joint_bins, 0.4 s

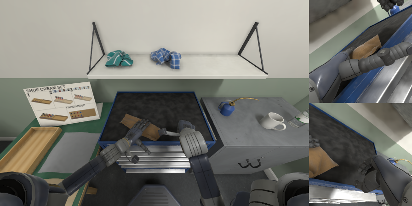R joints -51 1 22 133 -28 -98 32, 381 -131 1037, 12 2 -99, 96 -27 11, 26, tips 15 26 125, 21 67 125, 4 67 125, -13 68 122, -27 70 109. L joints 93 39 -133 113 1 -26 35, 414 78 927, 32 -26 -91, -81 42 -40, 96, tips 122 -1 32, 27 -145 95, 4 -154 101, -18 -147 95, -40 -124 84. Torso joints 686. Base. Head 0 46. Camera 112 1 1549, 70 0 -72, 0 -100 0

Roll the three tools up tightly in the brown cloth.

128 128 128 128 128 128 128 70 128 128 128 128 128 128 128 128 128 128 128 128 128 128 128 119 124 136 123 131 126 126 255 128 128 128 128 128 128 128 128 128 128 128 128 128 128 128 128 128 128 128 128 128
